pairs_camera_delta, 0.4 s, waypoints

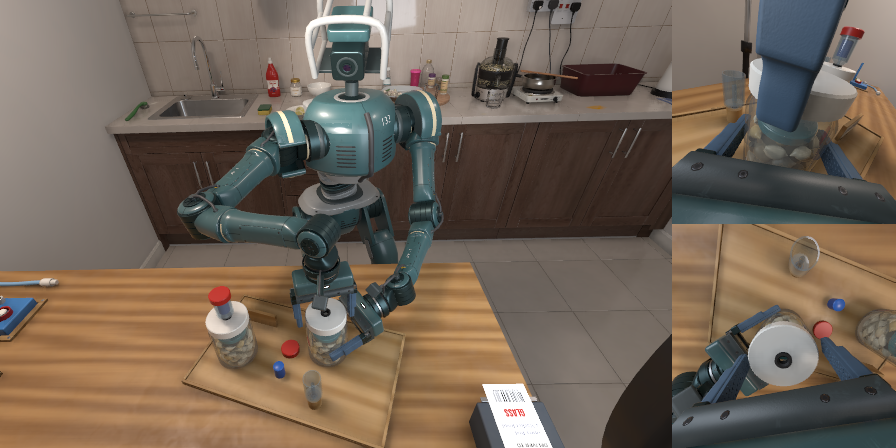R -22 189 711, 3 81 59, -97 16 -17, 98. L -25 249 751, -85 46 -25, -48 -50 72, 89. Base. Camera 705, -3 -81 -59

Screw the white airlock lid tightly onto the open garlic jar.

R: position x=+0 y=+0 z=+0 rotation rx=-1.2 ry=-36.1 rz=-25.9 | L: position x=+0 y=+0 z=+0 rotation rx=+0.1 ry=+0.0 rz=+0.1 grip=-5 | base forward=+0 left=+0 turn_left=+0.0
